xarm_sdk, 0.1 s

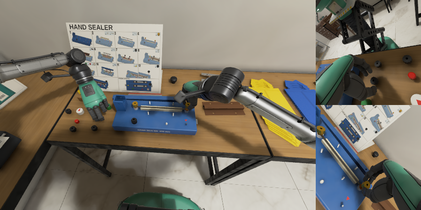R 478 -80 90, 2 -2 -100, 94 34 1, 14, tips 14 32 124, 24 60 125, 6 61 125, -10 43 55, -22 42 51. L 443 283 40, 0 0 -100, 83 56 0, 33, tips 16 -22 125, 24 -71 125, 7 -70 125, -10 -40 66, -21 -39 60. Base. Head 4 43. Camera 151 7 495, 61 6 -79, 8 -100 -1
right.set_servo_cartesian([477.7, -80.3, 89.6, 179.3, 1.2, 110.1])
right.set_gripper_position(122)
right.move_thumb(14.2, 31.9, 124.4)
right.move_index(23.7, 59.9, 124.9)
right.move_middle(6.1, 61.5, 125.1)
right.move_ring(-9.9, 43.2, 55.5)
right.move_little(-21.9, 41.9, 50.9)
left.set_servo_cartesian([443.2, 282.7, 40.1, 179.9, 0.0, 123.9])
left.set_gripper_position(294)
left.move_thumb(15.7, -22.5, 124.8)
left.move_index(23.5, -70.9, 125.1)
left.move_middle(6.6, -70.4, 124.9)
left.move_ring(-9.9, -40.4, 66.3)
left.move_little(-21.0, -38.8, 59.7)
base.move(0.0, 0.0, 0.0)
head.move(4.4, 42.7)

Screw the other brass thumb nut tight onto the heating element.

right.set_servo_cartesian([477.4, -80.2, 85.7, 179.3, 1.1, 110.2])
right.set_gripper_position(0)
right.move_thumb(16.0, 46.4, 120.2)
right.move_index(22.3, 52.9, 122.4)
right.move_middle(5.9, 54.5, 122.1)
right.move_ring(-10.1, 43.0, 55.6)
right.move_little(-21.6, 41.9, 51.0)
left.set_gripper_position(297)
left.move_thumb(15.5, -22.6, 124.8)
left.move_index(23.6, -71.3, 125.2)
left.move_ring(-9.9, -40.5, 66.2)
left.move_little(-20.7, -38.7, 59.8)
base.move(0.1, -0.1, 0.0)
